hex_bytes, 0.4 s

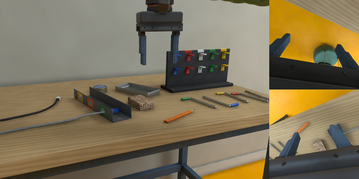R 64 86 639, 1 100 0, -97 1 -24, 73. L -445 89 360, 0 100 0, 85 0 53, 110. Camera 289, 0 26 97, 100 0 0

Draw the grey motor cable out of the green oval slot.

683A108C37F7806B975617F77FC7FB8008007FF000
